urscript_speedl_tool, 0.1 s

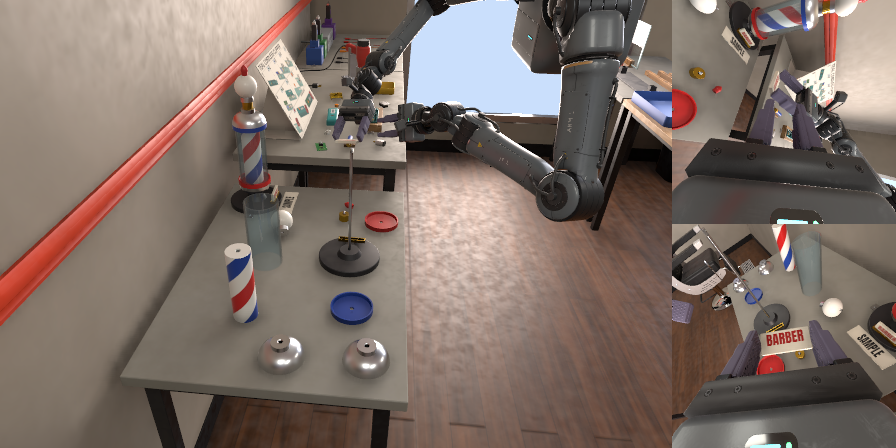R 37 563 1371, -30 52 -80, -89 16 44, 69. L 131 499 1272, -67 38 64, -4 -88 48, 28. Base. Camera 822, 0 54 84, 100 0 0

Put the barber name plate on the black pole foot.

speedl(in_tool([0.081, -0.146, -0.058, 0.58, 0.28, -0.41]), a=5) # right
rq_move(96) # right
speedl(in_tool([-0.020, 0.032, 0.016, -0.06, -0.01, -0.10]), a=5) # left
rq_move(179) # left
set_base([0.000, 0.000, 0.00])
